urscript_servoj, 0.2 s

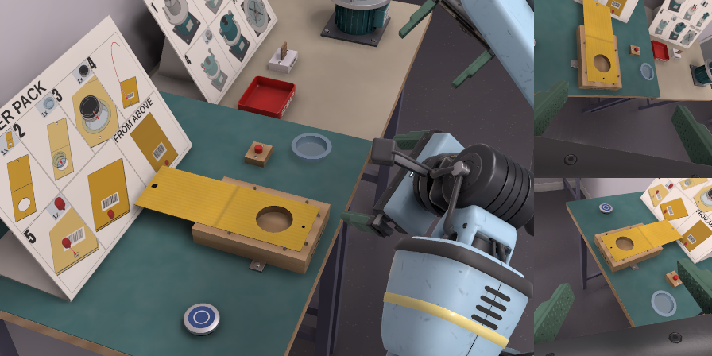R joints 84 64 -11 143 -82 75 -5, 379 -185 285, 51 67 -53, 85 -35 39, 110. L joints 114 58 -32 142 94 -87 -102, 380 172 318, 61 -51 -60, -28 -85 44, 110. Torso joints 373. Base. Camera 277 820 920, 26 -68 -68, -93 -36 0
servoj([1.4729, 1.1169, -0.1944, 2.4987, -1.4290, 1.3123, -0.0910]) # right
rq_move(0) # right
servoj([1.9905, 1.0151, -0.5603, 2.4771, 1.6331, -1.5168, -1.7819]) # left
rq_move(0) # left
set_torso([0.373])
set_base([0.000, 0.000, 0.0000])

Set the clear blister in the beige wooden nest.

servoj([1.4884, 1.1175, -0.1924, 2.5122, -1.4226, 1.3167, -0.0730]) # right
servoj([1.9939, 1.0269, -0.5458, 2.4885, 1.6504, -1.5156, -1.7763]) # left
set_base([0.030, -0.007, 0.0018])
